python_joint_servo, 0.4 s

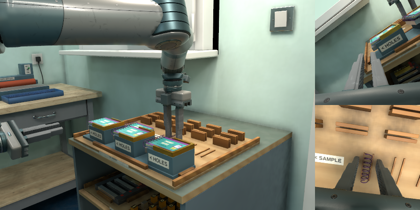R joints 91 23 -112 71 -83 70 -133, 721 -175 26, 0 0 -100, 0 -100 0, 40. L joints 7 27 -82 133 -78 -87 48, 409 77 76, 100 0 0, 0 -90 -43, 15. Torso joints 709. Base. Camera 39 -821 360, 67 71 -23, 72 -69 -3
right.servo_j([1.583, 0.410, -1.947, 1.247, -1.441, 1.223, -2.324])
right.gripper.move(0.040)
left.servo_j([0.118, 0.476, -1.440, 2.323, -1.369, -1.511, 0.840])
left.gripper.move(0.015)
torso.move(0.709)
base.move(0.000, 0.000, 0.000)

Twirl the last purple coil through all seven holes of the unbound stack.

right.servo_j([1.583, 0.410, -1.947, 1.247, -1.441, 1.224, -2.324])
right.gripper.move(0.018)
left.servo_j([0.117, 0.476, -1.440, 2.325, -1.369, -1.512, 0.838])
left.gripper.move(0.034)
